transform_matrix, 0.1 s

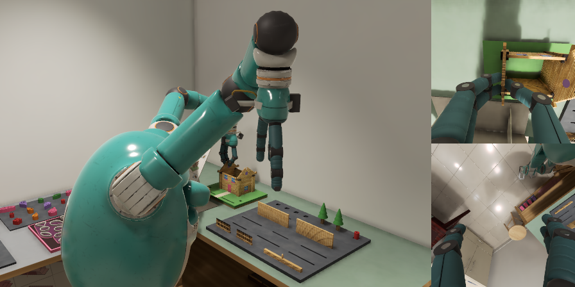R 307 -437 525, 0 0 -100, 0 100 0, 126, tips 0 -75 146, 12 74 147, -12 74 147. L 277 730 132, -3 4 -100, 63 -78 -5, 0, tips 0 9 145, 12 -8 146, -12 -8 146. Base. Camera 200 -1184 789, 1 96 -28, 100 -1 0
right matrix: -1.000 0.001 0.003 0.307 0.001 1.000 0.001 -0.437 -0.003 0.001 -1.000 0.525; gripper: 0.126; thumb: 0.000 -0.075 0.146; index: 0.012 0.074 0.147; middle: -0.012 0.074 0.147
left matrix: 0.780 0.625 -0.034 0.277 0.626 -0.779 0.038 0.730 -0.003 -0.051 -0.999 0.132; gripper: 0.000; thumb: 0.000 0.009 0.145; index: 0.012 -0.008 0.146; middle: -0.012 -0.008 0.146
base: 0.000 0.000 0.000

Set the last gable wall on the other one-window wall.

left matrix: 0.780 0.625 -0.033 0.277 0.626 -0.779 0.038 0.730 -0.002 -0.050 -0.999 0.129; thumb: 0.000 -0.001 0.140; index: 0.012 0.000 0.142; middle: -0.012 0.002 0.141
